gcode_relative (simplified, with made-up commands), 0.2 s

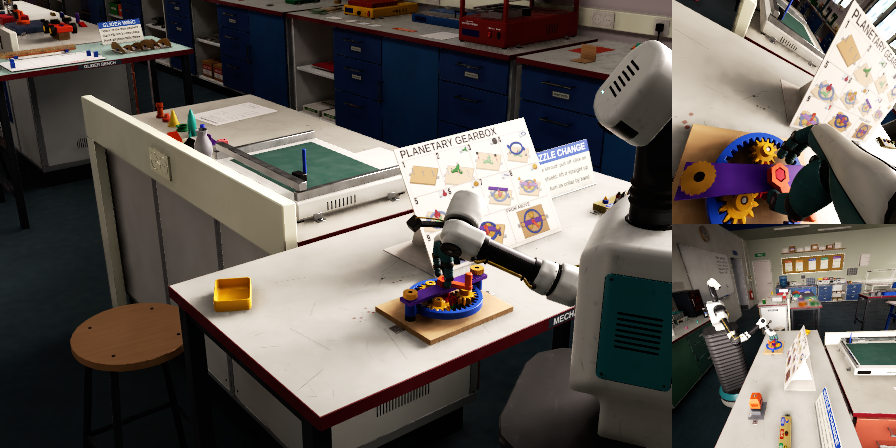R 432 -491 86, 0 0 -100, 52 -86 0, 42, tips 15 18 124, 23 75 125, 6 75 125, -10 40 66, -21 39 59. Base. Camera -68 1057 885, 41 -83 -38, -90 -43 -3

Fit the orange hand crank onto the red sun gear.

G91 G1 X-1.4 Y1.5 Z7.3 A-0.1 B-1.3 C0.0 S42.1
